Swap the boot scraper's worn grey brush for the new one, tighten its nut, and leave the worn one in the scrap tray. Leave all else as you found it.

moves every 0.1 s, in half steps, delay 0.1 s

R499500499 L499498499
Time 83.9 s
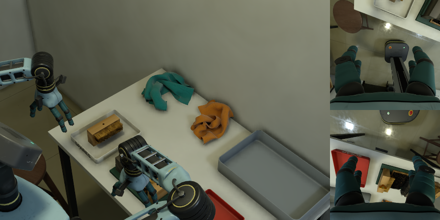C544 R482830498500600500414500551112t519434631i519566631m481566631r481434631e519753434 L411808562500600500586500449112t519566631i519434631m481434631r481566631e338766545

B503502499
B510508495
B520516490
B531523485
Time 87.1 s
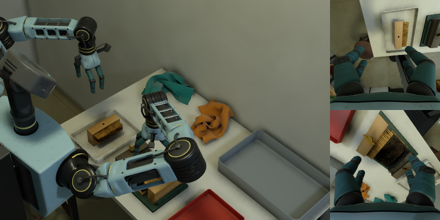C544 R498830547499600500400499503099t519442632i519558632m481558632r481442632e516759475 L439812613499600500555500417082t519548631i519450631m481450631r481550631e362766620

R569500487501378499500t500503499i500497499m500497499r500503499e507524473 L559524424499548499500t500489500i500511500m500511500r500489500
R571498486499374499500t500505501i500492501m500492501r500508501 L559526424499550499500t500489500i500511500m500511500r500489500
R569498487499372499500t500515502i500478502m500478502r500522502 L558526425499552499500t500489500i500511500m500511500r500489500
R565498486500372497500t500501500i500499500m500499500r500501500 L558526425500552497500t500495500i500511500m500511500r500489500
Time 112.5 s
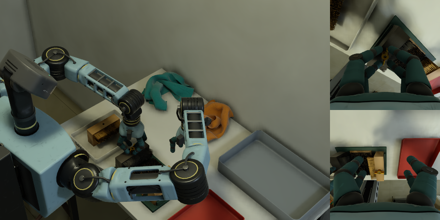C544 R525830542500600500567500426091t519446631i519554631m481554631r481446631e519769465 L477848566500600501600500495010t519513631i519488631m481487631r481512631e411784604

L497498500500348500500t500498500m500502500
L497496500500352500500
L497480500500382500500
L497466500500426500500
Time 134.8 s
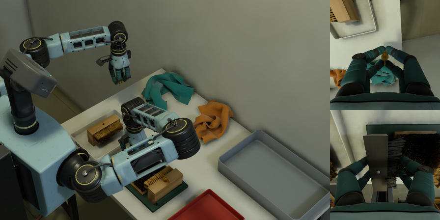C544 R480853564500600500567500426057t519464631i519538631m481537631r481464631e515768502 L462836646499600500450500587000t519507631i519493630m481493630r481506630e391785617

R499408499e494462480
R501406496e493462479
R514406480e499466459
R531410460e507476436
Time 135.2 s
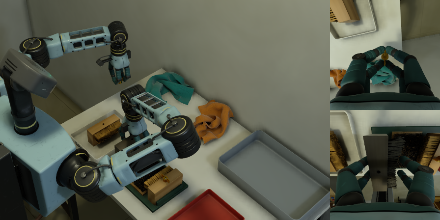C544 R480838564500600500567500426057t519464631i519538631m481537631r481464631e514762498 L462836646499600500450500587000t519507631i519493630m481493630r481506630e391785617

R555436433e517494409
R575466411e523514387
R588488398e521530374
R590498392e514544370
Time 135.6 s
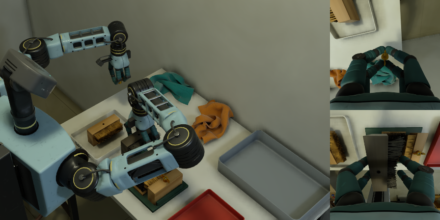C544 R488826555500600501567500426057t519464631i519538631m481537631r481464631e517760484 L462836646500600500450500587000t519507631i519493630m481493630r481506630e391785617

R592500391e503550370
R592500391
R590500392
R589500391
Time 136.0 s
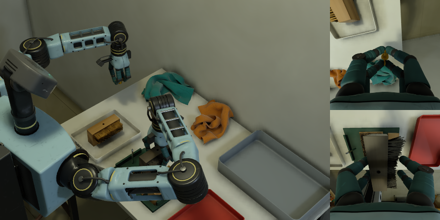C544 R504826537500600501567501426057t519464631i519538631m481537631r481464631e518768461 L462836645499600500450500587000t519507631i519493630m481493630r481506630e391785617

R589500391
R590500392
R590506392
R586518397
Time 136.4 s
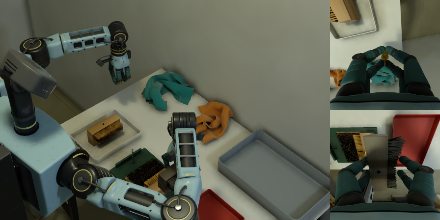C544 R520826519499600501567501426057t519464631i519538631m481537631r481464631e513780442 L462836645499600500450500587000t519507631i519493630m481493630r481506630e391785617

R571552412
R554582435
R530596462
R513590482
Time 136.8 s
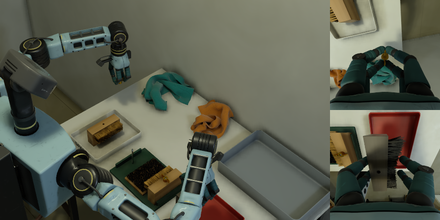C544 R533833504499600501567501426057t519464631i519538631m481537631r481464631e506790433 L462836645499600500450500587000t519507631i519493630m481493630r481506630e391785617

R501566493
R499542496
R497520497
hold
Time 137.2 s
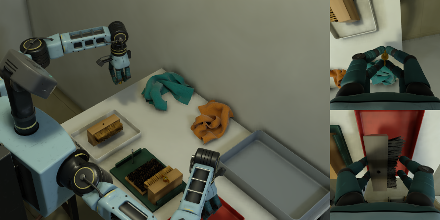C544 R535846501500600500567500426057t519464631i519538631m481537631r481464631e504791431 L462836645499600500450500587000t519507631i519493630m481493630r481506630e391785617

hold
hold
R497498500 Li500530479m500530478r500470479
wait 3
R496496501
hold
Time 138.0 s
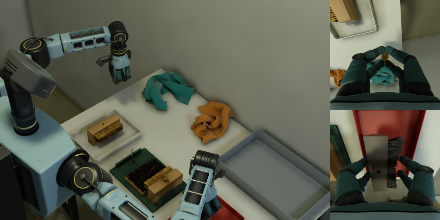C544 R535847501500600500567500426057t519464631i519538631m481537631r481464631e504791431 L462836645499600500450500587000t519507631i519494630m481493630r481506630e391785617

hold
hold
R496518499
R496538499
R496550499
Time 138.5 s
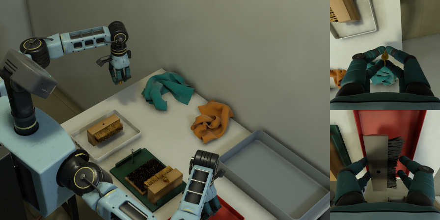C544 R535848501500600500567500426057t519464631i519538631m481537631r481464631e504791431 L462836645499600500450500587000t519507631i519494630m481493630r481506630e391785617

R496546499
R496536499
R496524499
R497512500
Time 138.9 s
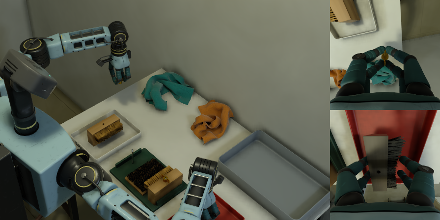C544 R534856501500600500567500426057t519464631i519538631m481537631r481464631e505791431 L462836645499600500450500587000t519507631i519494630m481493630r481506630e391785617

hold
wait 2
R497500500t500512499i500481497m500481497r500518497 Lt500483492m500530479
Rt500499500i500499500m500499500r500499500
Rt500498500i500502500m500502500r500498500
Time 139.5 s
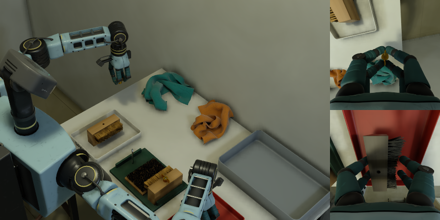C544 R534858501500600500567500426058t519464631i519538631m481538631r481463631e505791432 L462836645499600500450500587000t519507631i519494630m481493630r481506630e391785617

Rt500496500i500504500m500504500r500496500
Rt500490500i500510500m500510500r500490500
Rt500482500i500518500m500518500r500482500
Rt500486500i500513500m500513500r500486500
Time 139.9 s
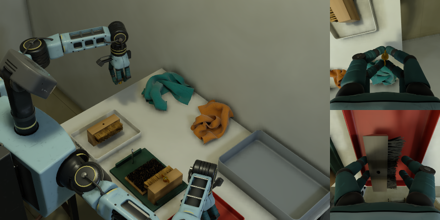C544 R534858501500600500567500426072t519456631i519545631m481544631r481457631e505791432 L462836645499600500450500587000t519507631i519494630m481493630r481506630e391785617

Rt500493500i500507500m500507500r500492500
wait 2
R499498499
hold
R499484499
R497458500
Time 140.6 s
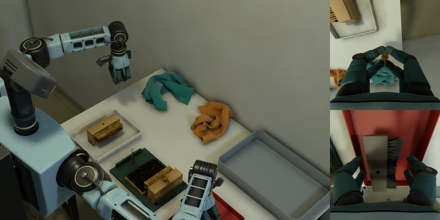C544 R534858501500600500567500426093t519446631i519554631m481554631r481446631e505791432 L462836645499600500450500587000t519507631i519494630m481493630r481506630e391785617

R493424504
R487396510
R470394533
R445420561
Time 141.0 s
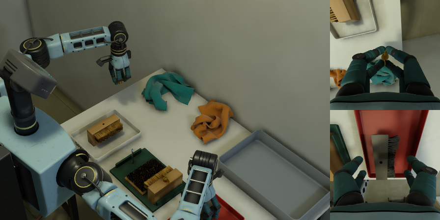C544 R533845502500600500567500426093t519446631i519554631m481554631r481446631e504791431 L462836645499600500450500587000t519507631i519494630m481493630r481506630e391785617

R424452588
R410478602
R404492608
R403496609
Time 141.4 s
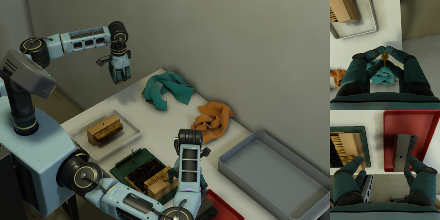C544 R522837517501600499567499426093t519446631i519554631m481554631r481446631e511785439 L462836645499600500450500587000t519507631i519494630m481493630r481506630e391785617

R403498609e545448613
R403500609e537448624
R403500609e526448633
R403500609e514456639
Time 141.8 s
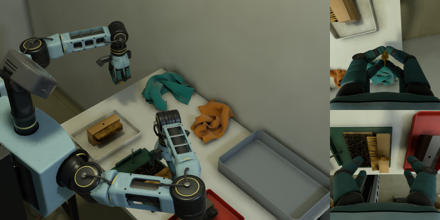C544 R506837535501600499567499426093t519446631i519554631m481554631r481446631e519776458 L462836645499600500450500587000t519507631i519494630m481493630r481506630e391785617

R403500609e502462643
R403500609
R403500609
R403500609
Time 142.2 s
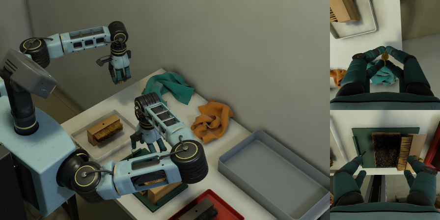C544 R490837554501600499567499426093t519446631i519554631m481554631r481446631e520769482 L462836645499600500450500587000t519507631i519494630m481493630r481506630e391785617

R403500609
R403500609e445494629
R401500608
R404500608
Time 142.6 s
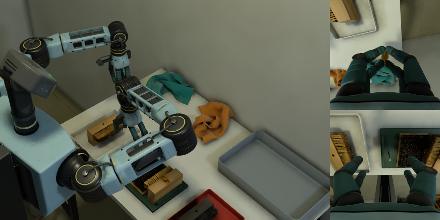C544 R474837573500600499567499426093t519446631i519554631m481554631r481446631e513767506 L462836646499600500450500587000t519507631i519494630m481493630r481506630e391785617

R404500608
R404504608
R414518595
R431540575
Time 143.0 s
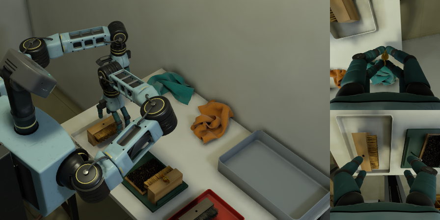C544 R458838591500600498567498426093t519446631i519554631m481554631r481446631e499769525 L462836646499600500450500587000t519507631i519494630m481493630r481506630e391785617

R453550550
R477546525
R492532508
R499516501503498500500
